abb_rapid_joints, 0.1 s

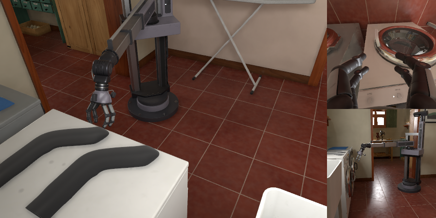R joints 24 232 226 -3 -64 -68, 999 -443 707, 38 -23 -89, 69 72 11, 66, tips 18 -42 147, 18 40 147, -18 40 147, -18 -40 147. Torso joints 597. Camera 1956 -377 1452, -78 19 -60, 26 96 -4
MoveAbsJ [24.3,232.0,226.4,-3.4,-63.6,-68.2], vmax, fine, tool0;
g_MoveTo 66.0;
Set_thumb [18.4,-42.3,146.9];
Set_index [18.4,39.7,146.7];
Set_middle [-18.4,40.0,146.9];
Set_ring [-18.4,-40.1,147.0];
Set_torso [596.6];

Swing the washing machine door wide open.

g_MoveTo 70.3;
Set_thumb [18.4,-43.4,146.9];
Set_index [18.4,42.9,146.8];
Set_middle [-18.4,43.2,147.1];
Set_ring [-18.4,-43.3,147.1];
Set_torso [575.6];
